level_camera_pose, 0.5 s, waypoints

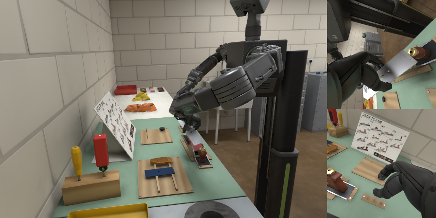R 109 328 1293, 2 93 -37, -100 0 -6, 32, tips 12 17 104, 20 62 105, 5 62 106, -8 34 56, -18 34 49. L 111 359 934, -19 82 53, -88 10 -47, 46, tips 13 -8 105, 20 -67 106, 6 -67 105, -9 -35 47, -18 -35 43. Base. Camera 1357, -1 27 96, 100 3 0
R527582573502593463400500494032t500500500i500500500m500500500r500500500l500500500 L528590484481582553412510453046t500500500i500500500m500500500r500500500l500500500 B500500500

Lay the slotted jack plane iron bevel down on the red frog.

R527582573502593463400500494033t499500500l500500499 L536594500498571570402511486031t501481497i499510499m500510498
